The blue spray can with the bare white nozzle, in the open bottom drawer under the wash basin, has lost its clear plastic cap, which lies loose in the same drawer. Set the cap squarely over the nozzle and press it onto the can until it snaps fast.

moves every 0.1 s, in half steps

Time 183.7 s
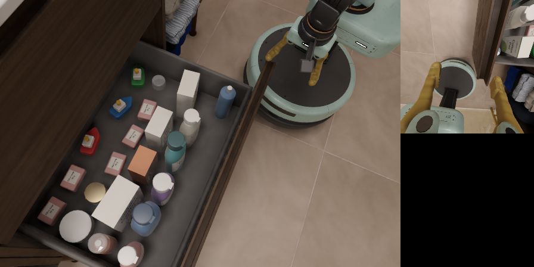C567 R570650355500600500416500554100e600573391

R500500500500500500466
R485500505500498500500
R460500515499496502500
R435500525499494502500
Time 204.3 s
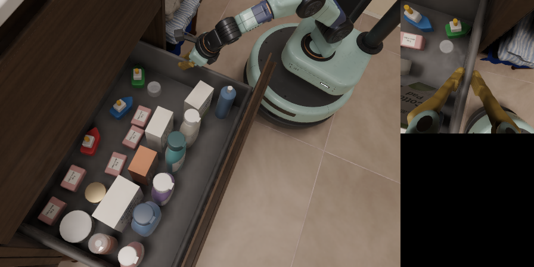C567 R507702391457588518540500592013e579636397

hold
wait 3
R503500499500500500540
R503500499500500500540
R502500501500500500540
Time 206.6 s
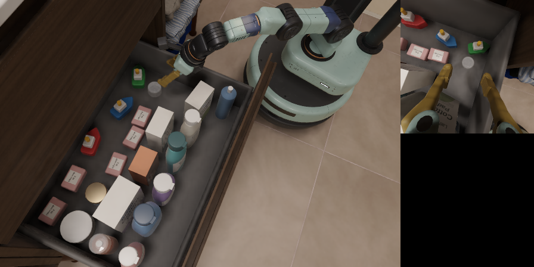C567 R495697378450586509531508595061e571652392

R466576505500498506500
R474566507500498506500
R480554508
R485544507500500504500
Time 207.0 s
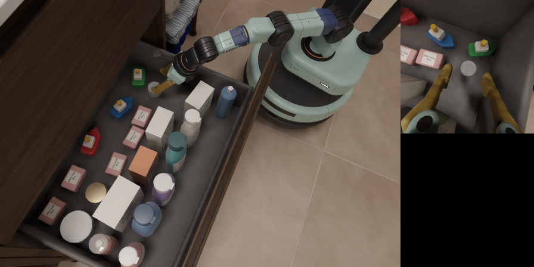C567 R489712379446584508529510595061e568660393

R488538504
R492528504501500503500
hold
hold
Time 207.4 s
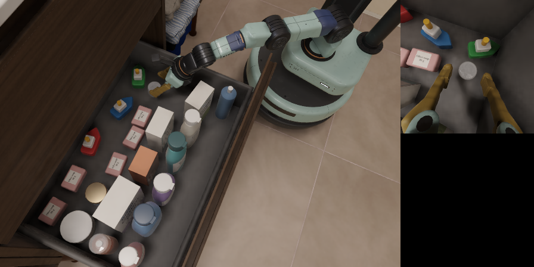C567 R487717380445583509529510595061e567663393

hold
hold
R493514502503498503500
R486528503504498508500
R483534505504500508500
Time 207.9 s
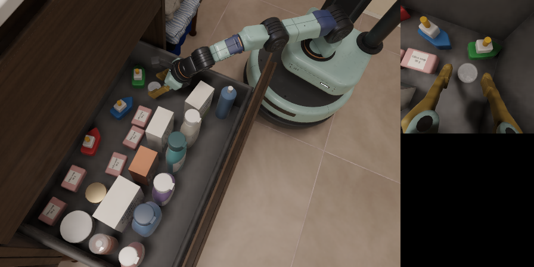C567 R485720380442581510528509595061e567665393

R488530504504500508500
R492524504504500506500
R495516502502500505500
R497510501
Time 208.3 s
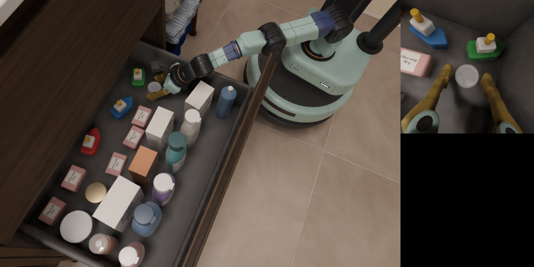C567 R484725381439578511528508596061e567670392

hold
hold
R500498500500500500478
hold
R500500500
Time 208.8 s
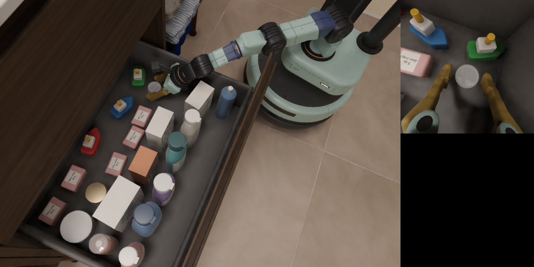C567 R484725381439578511528508596061e567670392

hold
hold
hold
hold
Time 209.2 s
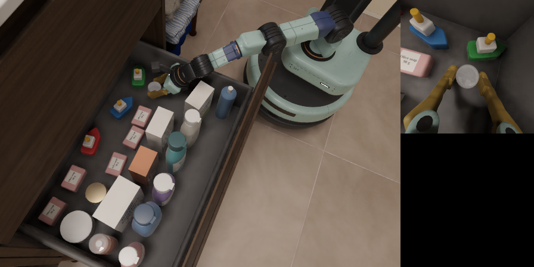C567 R484725381439578511528508596041e567670392

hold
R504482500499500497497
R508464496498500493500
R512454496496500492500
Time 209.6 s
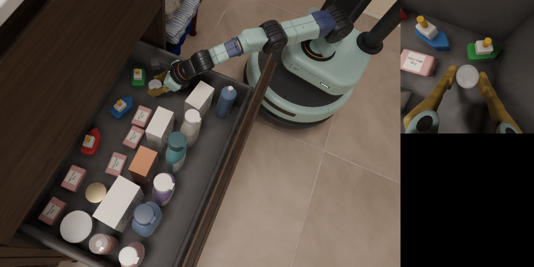C567 R485720380441580511528508596041e567668392

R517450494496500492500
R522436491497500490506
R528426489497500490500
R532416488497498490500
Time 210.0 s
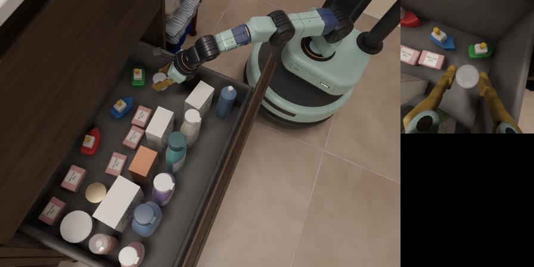C567 R490706378446584508529509595043e569659392

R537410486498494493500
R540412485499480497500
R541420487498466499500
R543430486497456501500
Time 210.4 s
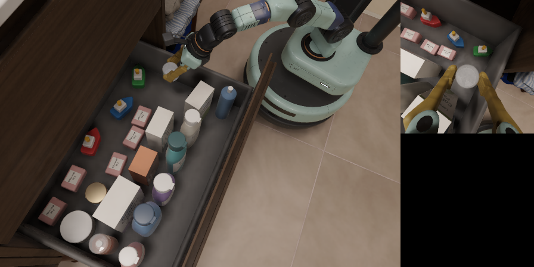C567 R498688375447585498511510599043e575642395

R549442484499448504500
R556456482498446506500
R558468481498446506500
R561476480499444504500
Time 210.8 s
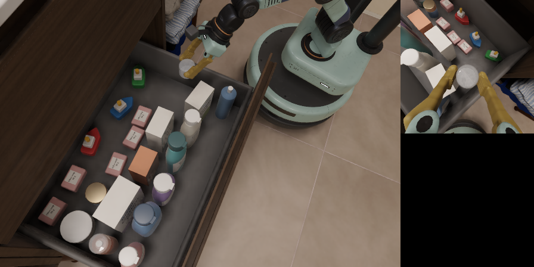C567 R510679371449582476472510595041e587628401

R563480481499444504500
R567488480499444504500
R570498479499444504500
R572502478499444504500
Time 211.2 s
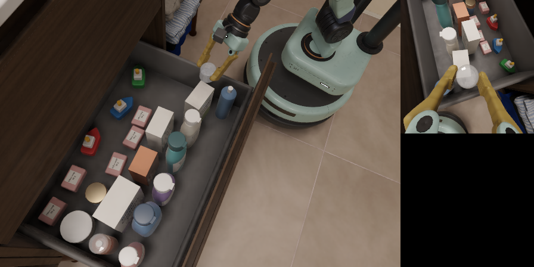C567 R525676367460580456436509576041e596623406

R574504478499444504500
R567504480499450504500
R555504484499458502500
R540504489500470500500
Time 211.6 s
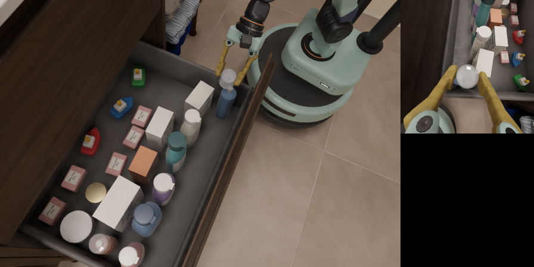C567 R538677363474579444414507550041e601620408

R525506495498480499500
R512510496498490499500
R505512498500496500500
R502510501
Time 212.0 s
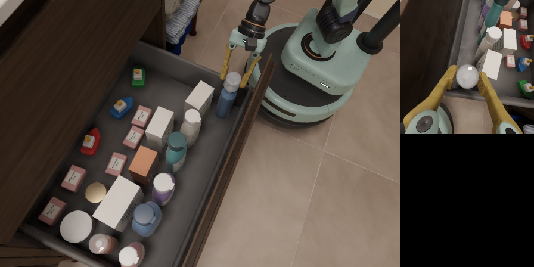C567 R540679362478578442411508544041e602620408

hold
hold
R500518496500500500490
R500534494
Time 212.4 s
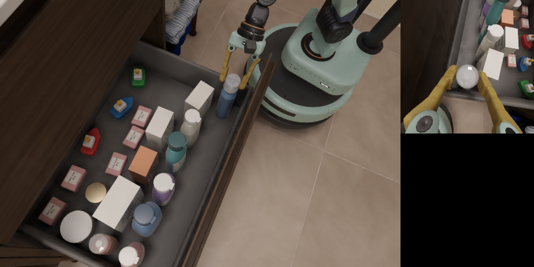C567 R540681362478579442411508544041e601621408

R500538496
R500532500
R500528500
R500524500
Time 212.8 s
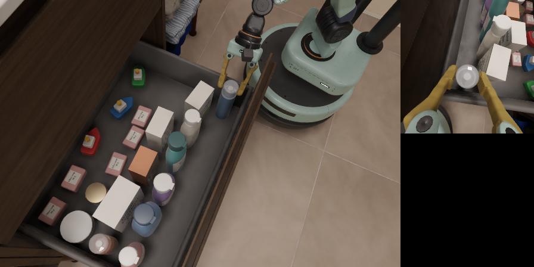C567 R540688361478578442411508544041e599621407

R500524500
R501528503
R500538500503500499500
R500544500
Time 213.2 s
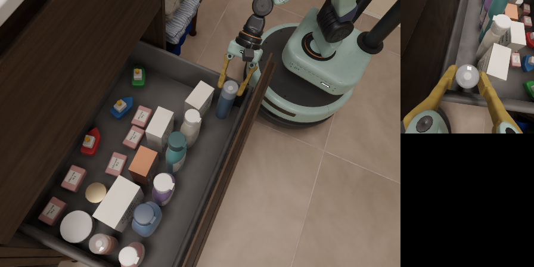C567 R540689362476576440411507544042e598621407

R501546498
R501544498
R495508496501500498500
R495508496
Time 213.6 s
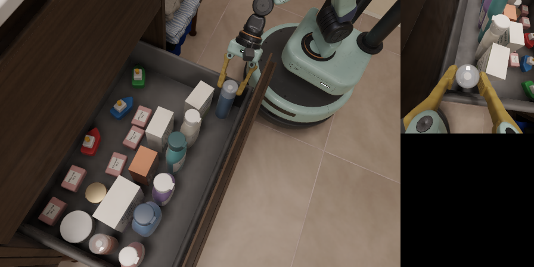C567 R540689362475576440411506544041e599621408

hold
R501508498
hold
R501506498
R501504498
R501502498
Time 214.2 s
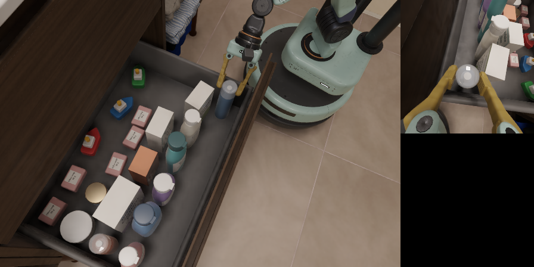C567 R540689362475576440411505544041e599621408

R501500498
R501498498
R503492499502500501500
R503488499
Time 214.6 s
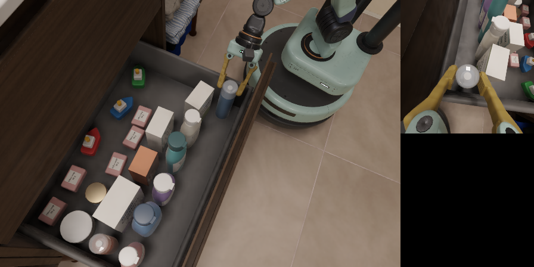C567 R540688361475577441411505544041e599621408

R500490500
R500496500
R500498500
hold
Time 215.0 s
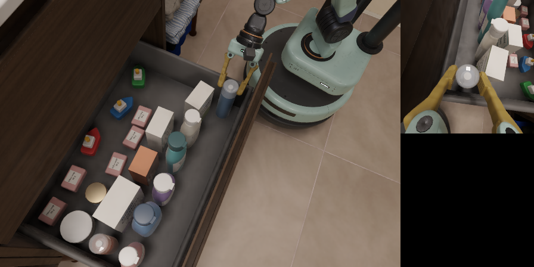C567 R540687361475577441411505544041e600621408

hold
hold
R500508500
R500514500500500500515
hold
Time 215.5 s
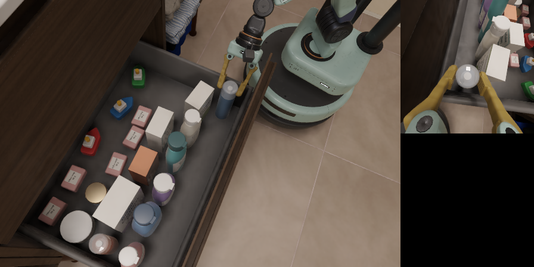C567 R540689361475577441411505544041e599621407

R502502501
hold
hold
hold
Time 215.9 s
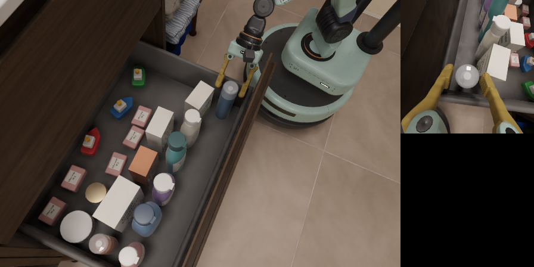C567 R540689361475577441411505544056e599621407

R499498502
R503484510
R506466517
R508454520
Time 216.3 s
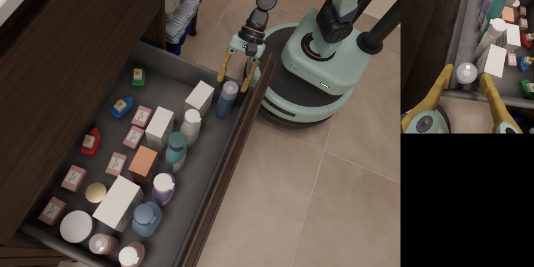C567 R541684364475577441411505544056e602620408

R507450522
R505446525
R503444527
R501452520
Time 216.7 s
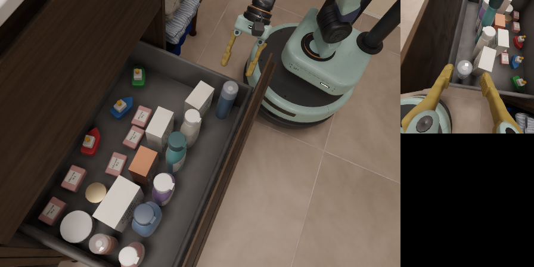C567 R542674369475577441411505544056e607619411

R500468513
R500484506
hold
hold
R500500500
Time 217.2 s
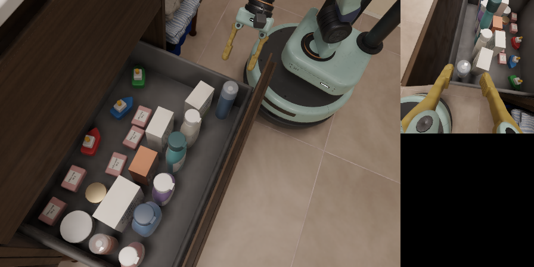C567 R542669370475577441411505544056e607619411

R496500499502500501510
R480504490507504498500
R459512478514508497500
R441524470519510494500
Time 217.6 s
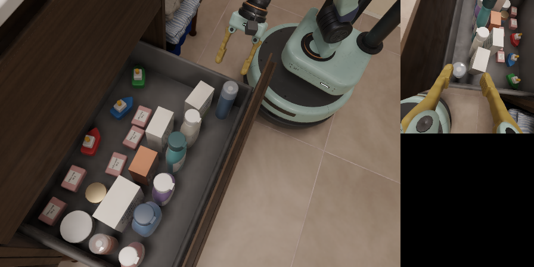C567 R538670368475580446412504547057e603620409

R430534464522510493500
R428550463519510494500
R438562466516510497500
R452568474509506499500
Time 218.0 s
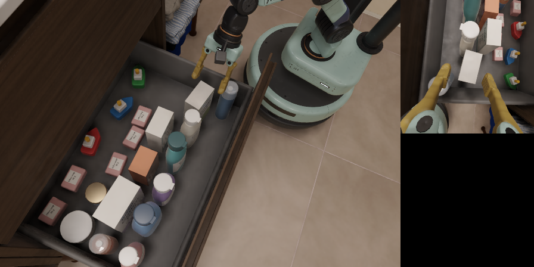C567 R523682360476589461416500554066e586629401

R467566479
R481556487500502500500
R490546492
R496536494
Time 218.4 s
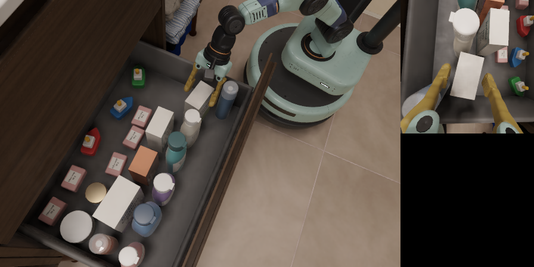C567 R519694357476589462416501554066e581635398

R498528495
R499516497
R500506500
hold
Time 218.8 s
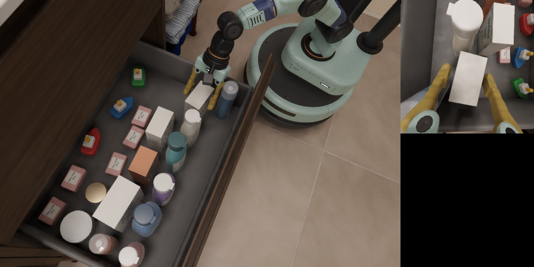C567 R519697357476589462416500554066e580636397

R500498500500500500479
hold
R500500500
hold
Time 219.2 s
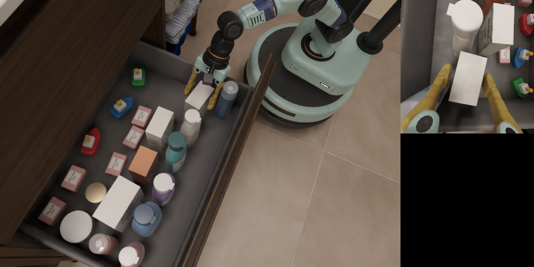C567 R519697357476589462416500554054e580636398

hold
hold
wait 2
R495494507500496500500
R491490514500488500500
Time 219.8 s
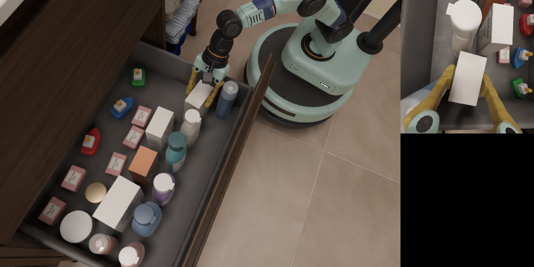C567 R518696358477589461415501552047e580636398

R482492521500480500500
R474496529500474500500
R476500531499474502500
R480502527501476503500
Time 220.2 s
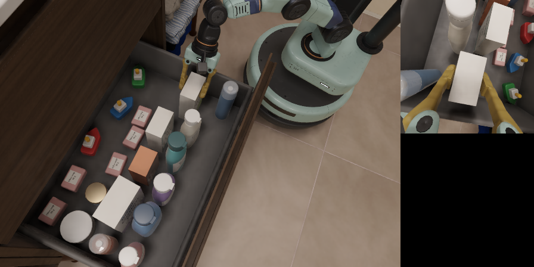C567 R514695364484589457407500536047e573642401

R487506519502484501500
R492510510500492500500
hold
hold
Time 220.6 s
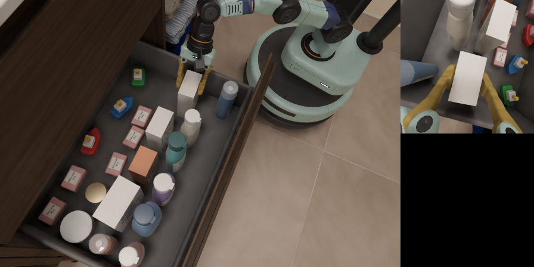C567 R512697366486589456405500531047e570648402

R500500500
hold
R500500500500500500525
hold
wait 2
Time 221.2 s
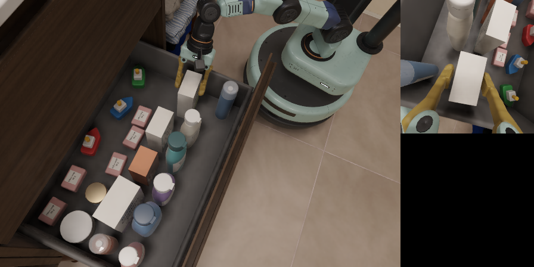C567 R512697366486589457405500531055e570648402

hold
hold
R499496502
R503480510
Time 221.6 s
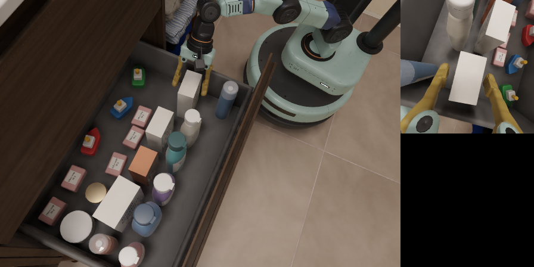C567 R512696366486589457405500531072e570648402

R508460520
R514444525503500499500
R523440525507502498500
R533434525512504496500
